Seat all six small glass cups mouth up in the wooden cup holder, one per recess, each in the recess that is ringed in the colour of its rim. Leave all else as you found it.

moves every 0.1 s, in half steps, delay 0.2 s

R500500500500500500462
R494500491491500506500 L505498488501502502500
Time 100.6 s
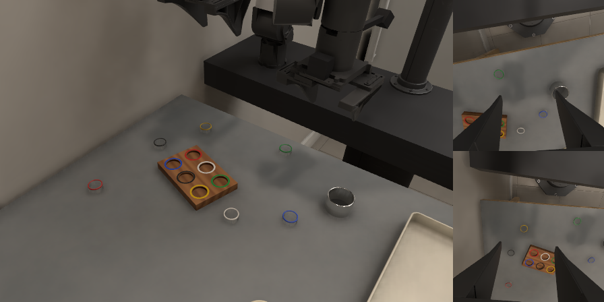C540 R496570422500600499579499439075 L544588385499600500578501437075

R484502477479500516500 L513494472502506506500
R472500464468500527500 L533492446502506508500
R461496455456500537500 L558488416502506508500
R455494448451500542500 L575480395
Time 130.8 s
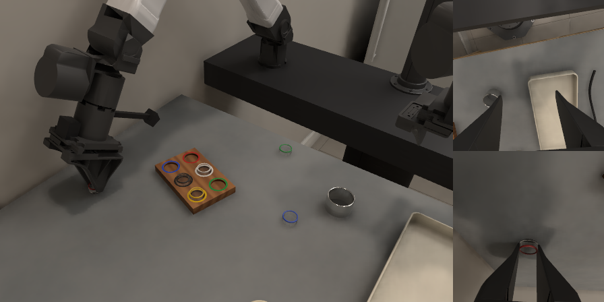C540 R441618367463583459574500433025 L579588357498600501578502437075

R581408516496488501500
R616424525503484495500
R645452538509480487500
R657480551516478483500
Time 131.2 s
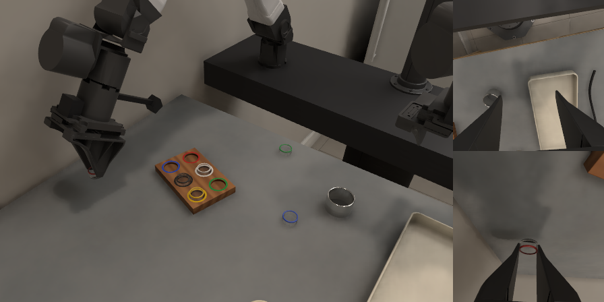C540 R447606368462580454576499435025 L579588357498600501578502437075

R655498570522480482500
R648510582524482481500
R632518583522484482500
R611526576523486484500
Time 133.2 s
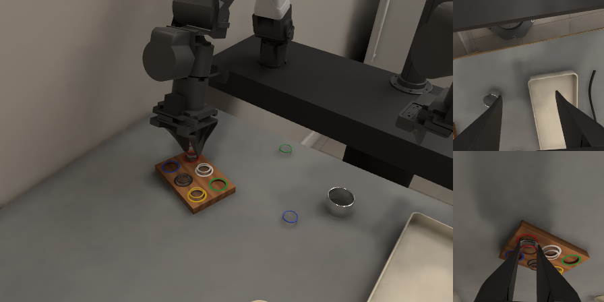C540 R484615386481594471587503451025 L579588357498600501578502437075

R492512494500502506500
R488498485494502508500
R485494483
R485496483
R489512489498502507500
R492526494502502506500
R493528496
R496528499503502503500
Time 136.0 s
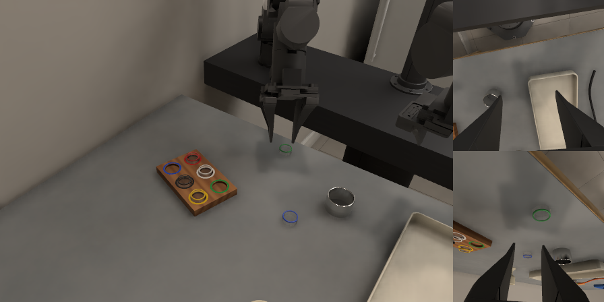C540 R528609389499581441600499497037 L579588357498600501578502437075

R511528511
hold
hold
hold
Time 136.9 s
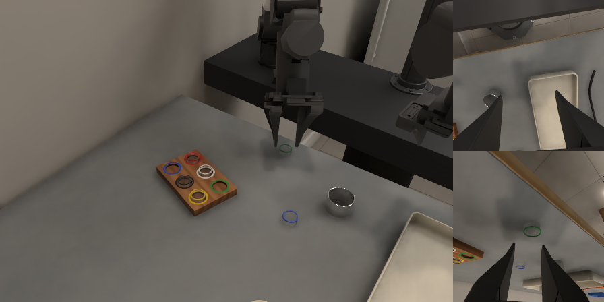C540 R529614392500584446600499499037 L579588357498600501578502437075

R507532525516498498500
hold
R507520519512498497500
hold
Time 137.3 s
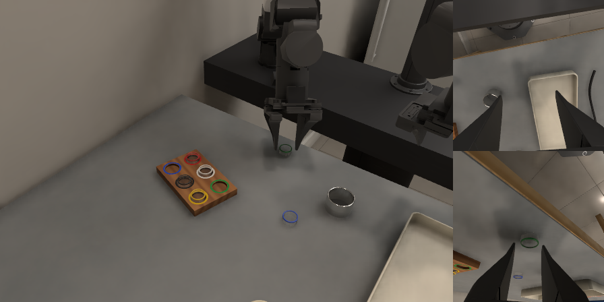C540 R530617394501587450600498499037 L579588357498600501578502437075

hold
R506510513
hold
R505510511506498498485
R504506507504500499500
R501500502500500500500
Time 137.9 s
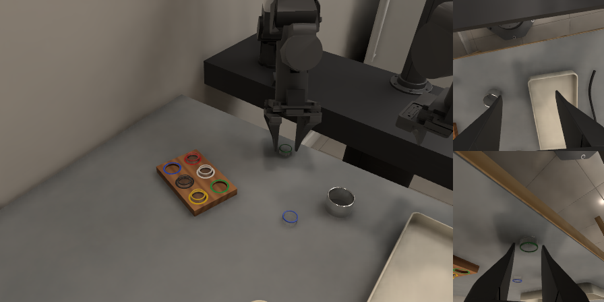C540 R530618394501587451600498499037 L579588357498600501578502437075

R499496498498500501500
R500488494494500500500
R501468481487500499497
R498450468481502499500
R488438462484504500500
R472438456494508502500
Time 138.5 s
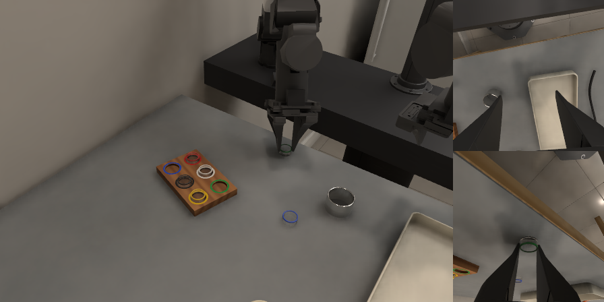C540 R529617394501586450600498499024 L579588357498600501578502437075

R449442439506514500500
R426450425516520498500
R411472424526524497500
R404496437536526495500
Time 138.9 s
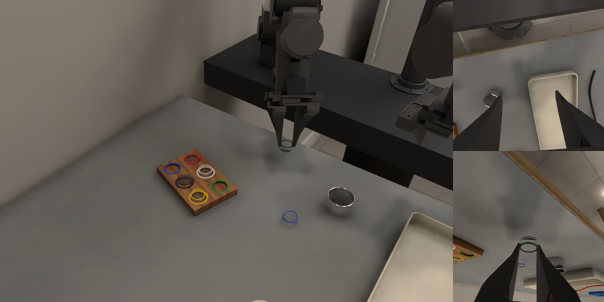C540 R526608386499583445600498495024 L579588357498600501578502437075

R400510450540526493500
R398516459539526492500
R405522470535522493500
R416530481531518492500
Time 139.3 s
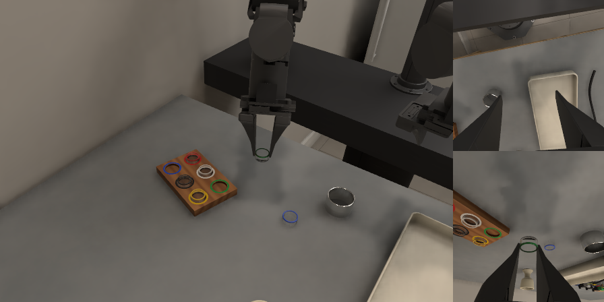C540 R511605372492588453598498480024 L579588357498600501578502437075

R439534496527514493500
R460536507523508492500
R478534512521504492500
R490528511
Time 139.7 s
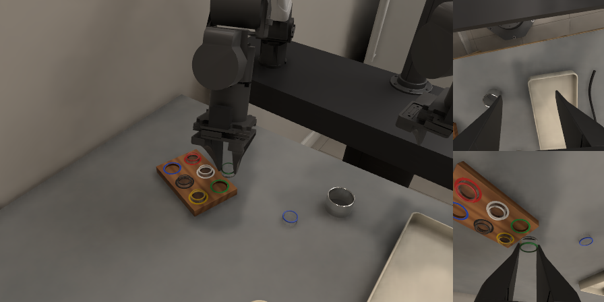C540 R498608366489593464595499469024 L579588357498600501578502437075

hold
R497512505507498496500
hold
hold
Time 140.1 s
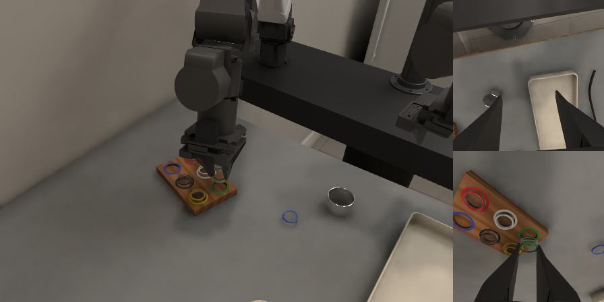C540 R497612367490595470595499468024 L579588357498600501578502437075

hold
R498520494501498498500
R500536494
R503548495503500497500
R503552497505500497500
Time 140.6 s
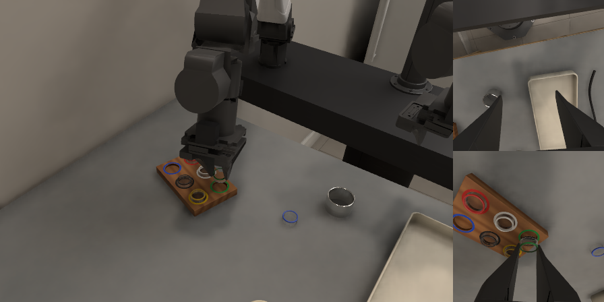C540 R497612368491595471595499468024 L579588357498600501578502437075

R504546499
R502532499
R499514490496500499500
R497500480490500501500
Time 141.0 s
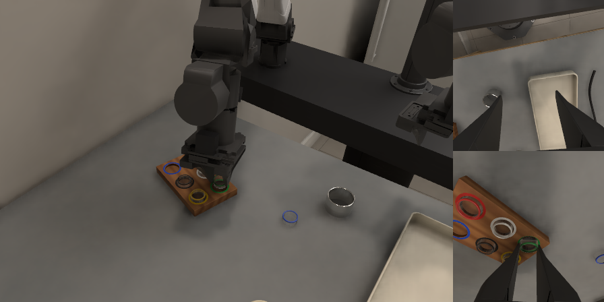C540 R497615367491596472595499468024 L579588357498600501578502437075

R496496478
R498500478
R500514485494500500500
R503530497501500498500
R504534501
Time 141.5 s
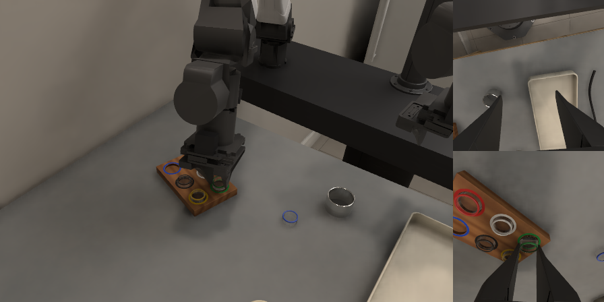C540 R497615366490595470595499468024 L579588357498600501578502437075

hold
hold
hold
R501504498499500498513
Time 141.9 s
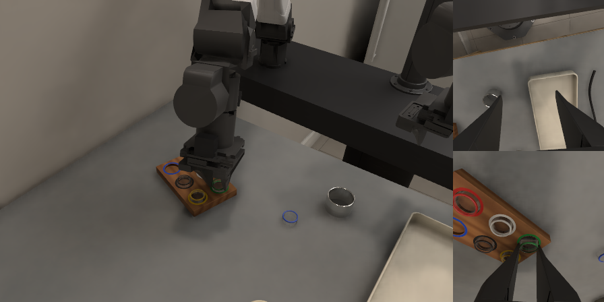C540 R497616366490595470595499468024 L579588357498600501578502437075

R498484492494500502500
R499464488488500503500
R501446479481498505500
R511430458470494510500
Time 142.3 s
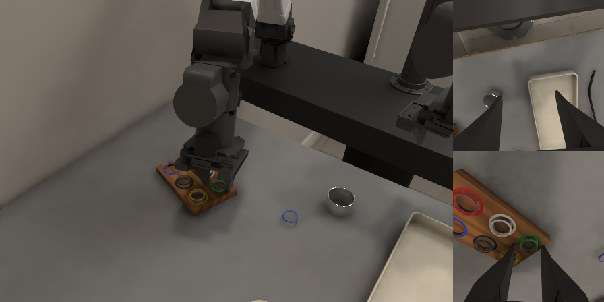C540 R497616366490595470595499468037 L579588357498600501578502437075

R526420433459488515500
R558430414452482515500
R591452405452474513500
R617472413455470510500
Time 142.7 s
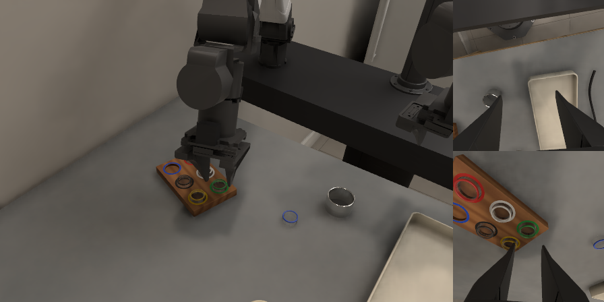C540 R499608360488590458596499471037 L579588357498600501578502437075

R626490429463470508500
R617516450472474505500
R597538468483478505500
R570544481490486503500
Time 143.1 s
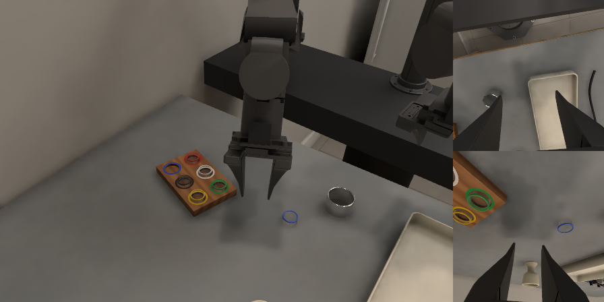C540 R517608352494583445599499488037 L579588357498600501578502437075

R545546490497492503500
R525548500502498501500
R510546506
R502536508504502501500
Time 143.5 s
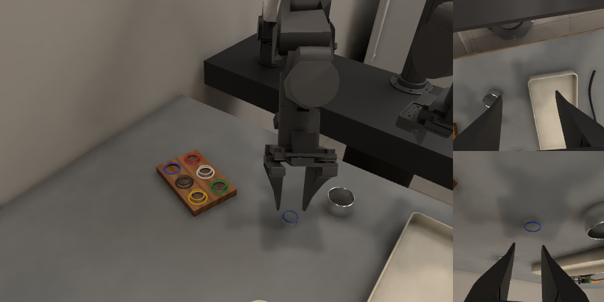C540 R527611349499580440600499496037 L579588357498600501578502437075

hold
hold
hold
R503536512508500500500
R505546519514498498500
